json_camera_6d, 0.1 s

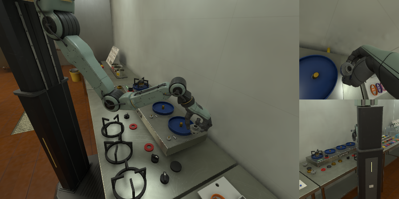R 239 145 700, -3 88 48, 100 7 -6, 47, tips 20 22 149, 31 89 150, 8 88 150, -14 51 68. Base. Camera 603, 4 -87 -48
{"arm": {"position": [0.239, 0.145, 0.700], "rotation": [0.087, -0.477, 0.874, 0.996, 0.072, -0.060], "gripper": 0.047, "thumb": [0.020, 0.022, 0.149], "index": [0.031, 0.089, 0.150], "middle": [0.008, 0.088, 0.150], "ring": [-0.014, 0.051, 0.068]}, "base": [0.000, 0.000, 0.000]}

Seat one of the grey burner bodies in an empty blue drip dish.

{"arm": {"position": [0.216, 0.116, 0.733], "rotation": [0.086, -0.481, 0.873, 0.995, 0.080, -0.054], "gripper": 0.032, "thumb": [0.022, 0.052, 0.141], "index": [0.029, 0.072, 0.147], "middle": [0.008, 0.074, 0.146], "ring": [-0.014, 0.050, 0.068]}, "base": [0.000, 0.000, 0.000]}
